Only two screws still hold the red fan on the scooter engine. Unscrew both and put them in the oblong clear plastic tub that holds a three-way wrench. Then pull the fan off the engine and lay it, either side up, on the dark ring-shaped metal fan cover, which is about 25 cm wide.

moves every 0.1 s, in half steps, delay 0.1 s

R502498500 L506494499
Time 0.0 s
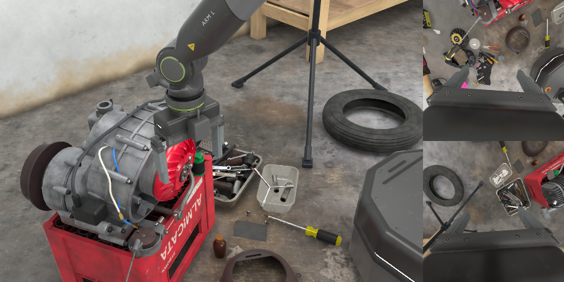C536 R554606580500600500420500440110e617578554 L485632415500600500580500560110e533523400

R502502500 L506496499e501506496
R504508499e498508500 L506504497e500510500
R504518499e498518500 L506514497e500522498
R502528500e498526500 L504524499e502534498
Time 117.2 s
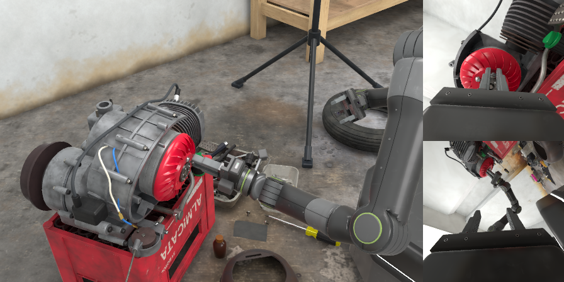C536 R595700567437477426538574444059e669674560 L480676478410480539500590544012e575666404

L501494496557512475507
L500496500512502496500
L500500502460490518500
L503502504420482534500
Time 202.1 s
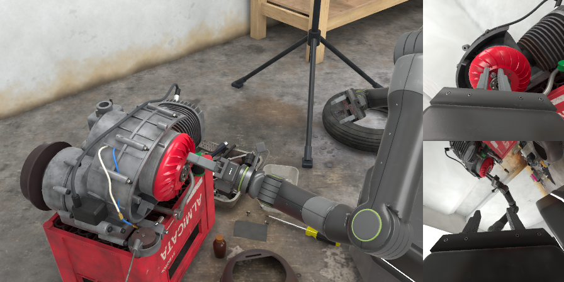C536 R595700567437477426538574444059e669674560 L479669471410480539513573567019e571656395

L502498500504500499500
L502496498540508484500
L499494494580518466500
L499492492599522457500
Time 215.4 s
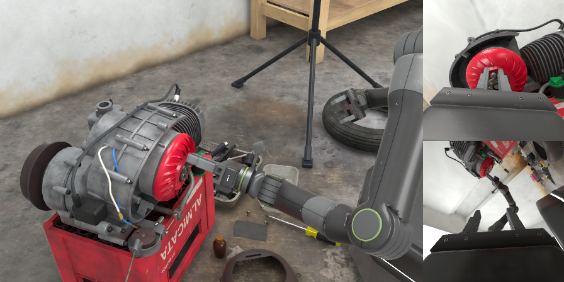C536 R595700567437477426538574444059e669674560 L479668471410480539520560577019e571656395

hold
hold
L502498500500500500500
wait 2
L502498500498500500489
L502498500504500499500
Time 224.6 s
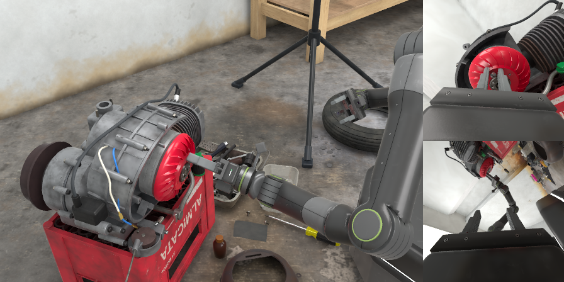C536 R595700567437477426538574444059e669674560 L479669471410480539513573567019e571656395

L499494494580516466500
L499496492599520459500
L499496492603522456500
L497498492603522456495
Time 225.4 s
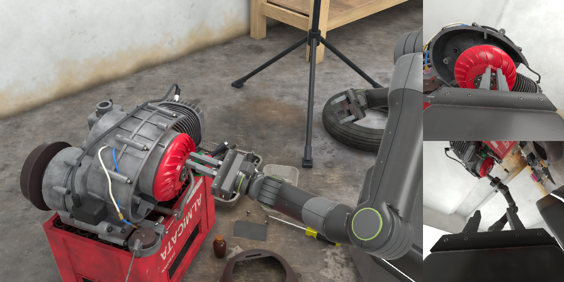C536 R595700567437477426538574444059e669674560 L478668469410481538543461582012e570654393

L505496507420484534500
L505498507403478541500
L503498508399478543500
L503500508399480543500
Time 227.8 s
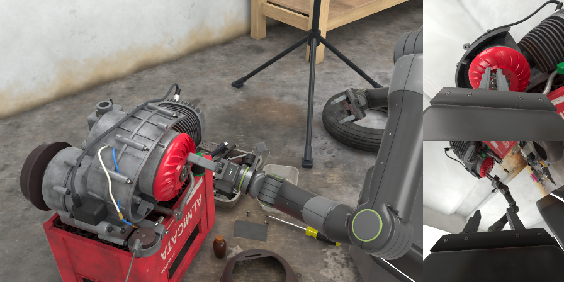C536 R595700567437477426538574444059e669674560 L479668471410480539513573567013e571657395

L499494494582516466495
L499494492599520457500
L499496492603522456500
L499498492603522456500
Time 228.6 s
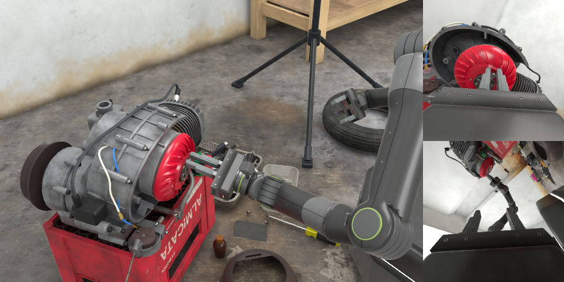C536 R595700567437477426538574444059e669674560 L478668469410481539543461582013e570654393

L503496506420482534500
L505496507403480541500
L505498507399480543500
L503500508399478543500
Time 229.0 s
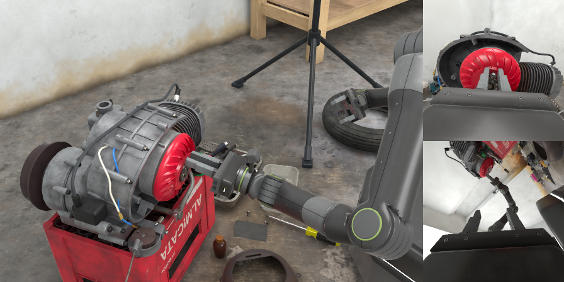C536 R595700567437477426538574444059e669674560 L479668470410481538536513592019e570655394

L503502508407480540500
L503502504441488525500
hold
hold
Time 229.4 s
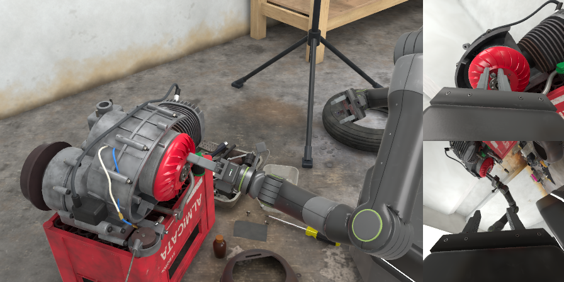C536 R595700567437477426538574444059e669674560 L479669471410481539513573567019e571656395

L502496500
L502496500500500500489
L502498500498500502500
L502498498504500499500
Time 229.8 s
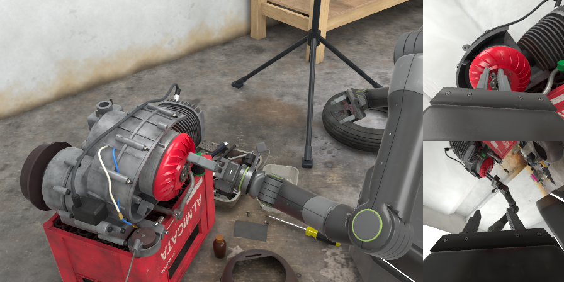C536 R595700567437477426538574444059e669674560 L479668471410481539513574566019e571656395

L499496496542508482500
L499494494582518466500
L499492494599522459500
L499494492601522457500
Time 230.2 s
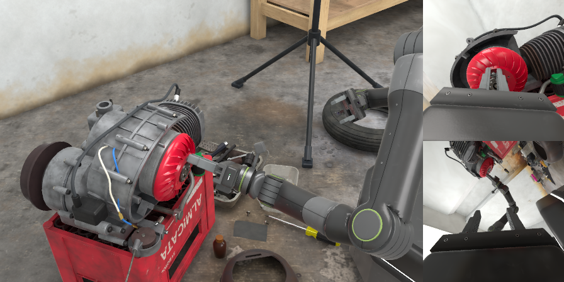C536 R595700567437477426538574444059e669674560 L479668471410481539526548584012e571656394

L499496492603520456495
L499496492595518460510
L499496494557512477507
L500496498512502496500
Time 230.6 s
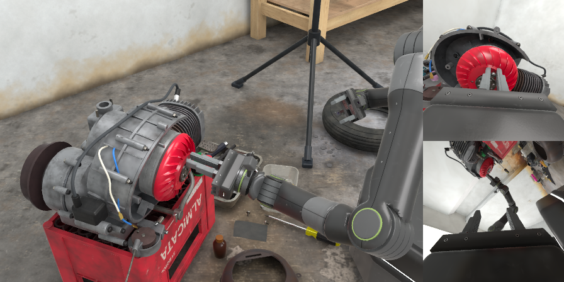C536 R595700567437477426538574444059e669674560 L478668469410481539543469585012e570654393

L502496502460490518500
L503494504420482536500
L503498506403480543500
L503500508399478543500
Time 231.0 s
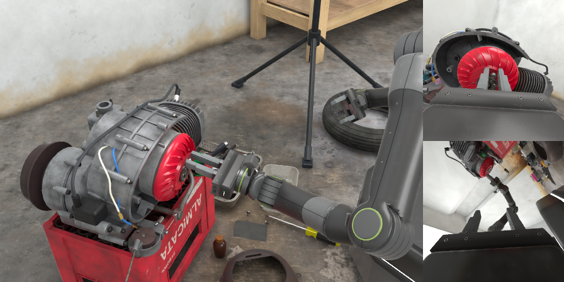C536 R595700567437477426538574444059e669674560 L479668469410481538540493591019e570655393

L505500507399478543500
L505500507407480540489
L503500504441488525500
L502498500483496507500
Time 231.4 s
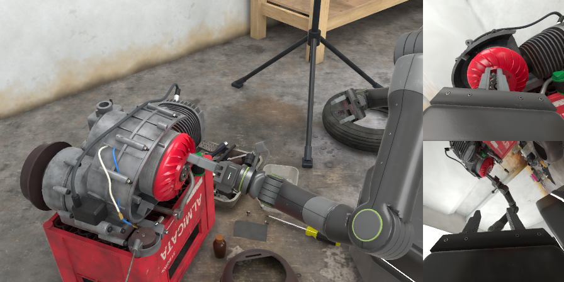C536 R595700567437477426538574444059e669674560 L479668471410480539517567573013e571656395

L499496496538508484500
L499494494582518466495
L499494492599520459500
L499496492603520456500
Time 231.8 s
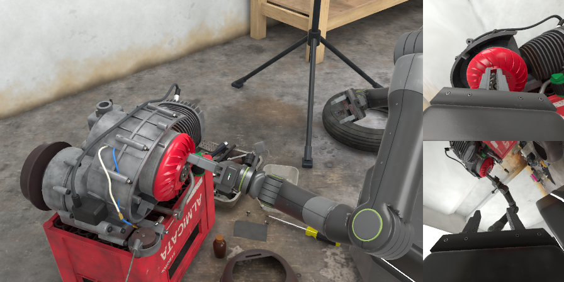C536 R595700567437477426538574444059e669674560 L479668471410481539526548584013e571656394

L497498490603522456500
L497498492595520460510
L499498494559512475506
L500498498512502496500
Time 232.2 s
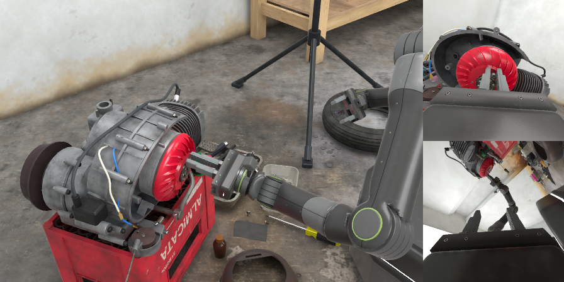C536 R595700567437477426538574444059e669674560 L478668469410481539543469585013e570654393

L502496502458490518500
L503496504420482534500
L503498508403480541500
L505500507399478543500
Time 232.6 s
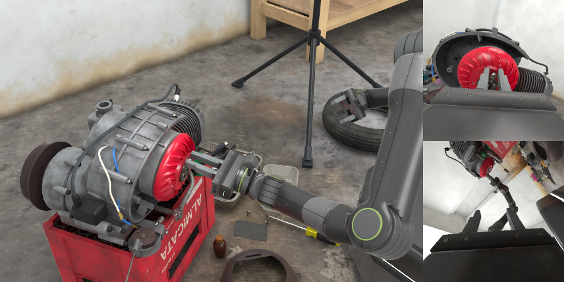C536 R595700567437477426538574444059e669674560 L479668469410481538540493591019e570655393

L505500507399478543500
L503500508407480540489
L503500504441488525500
L500498500483498509500
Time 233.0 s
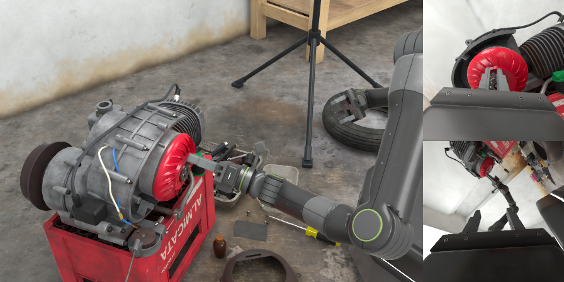C536 R595700567437477426538574444059e669674560 L479668471410481539517567573013e571656395

L499496496538508484500
L499494494582516466495
L499494492599520459500
L497496492603522456500
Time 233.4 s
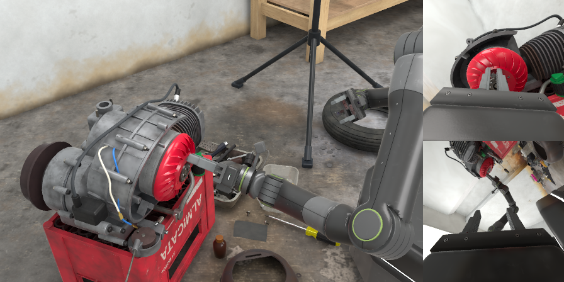C536 R595700567437477426538574444059e669674560 L479668471410481539526548584013e571656394

L497496492603522456500
L497498492595520460510
L497498494557512475506
L500498498512502496500
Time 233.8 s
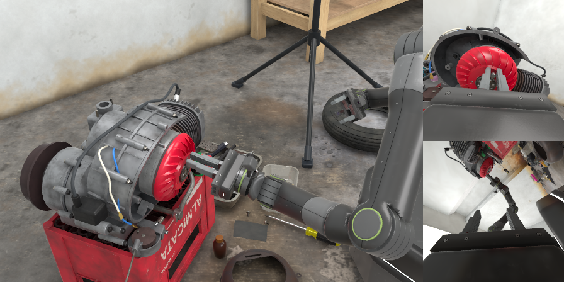C536 R595700567437477426538574444059e669674560 L479668469410481539543469585013e570654393

L502496502460490518500
L503496504420482534500
L503496508403478543500
L503498508399478543500
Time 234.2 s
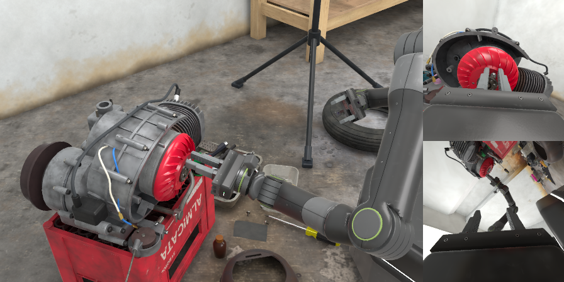C536 R595700567437477426538574444059e669674560 L479668469410481539540493591019e570655393

L505500507399478543500
L505502507407480540500
L503502504443488525500
L500498500479496509500
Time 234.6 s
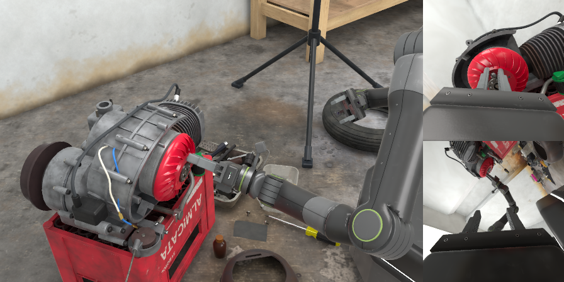C536 R595700567437477426538574444059e669674560 L479668471410480539516567573019e571656395

hold
L502498500
L502498500502500500489
L502498500500500500500
L502498500504502497500
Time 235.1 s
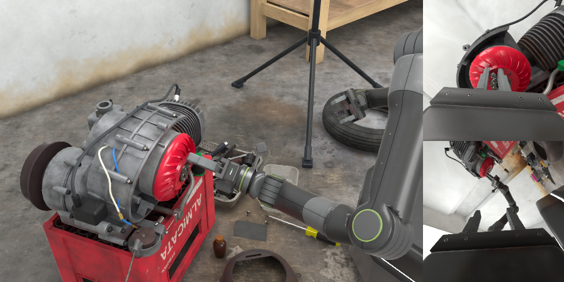C536 R595700567437477426538574444059e669674560 L479668471410480539512574567019e571657395

L501496496540510482500
L499494494580516466500
L499494492599520459500
L499494492603520456500
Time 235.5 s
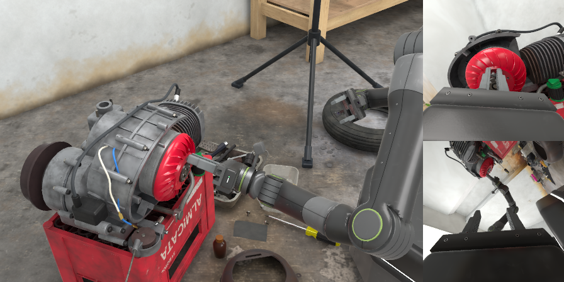C536 R595700567437477426538574444059e669674560 L479668470410481539529539587012e571656394

L497496492603520456495
L497498492595520462510
L499498494557512477507
L500496498512502496500
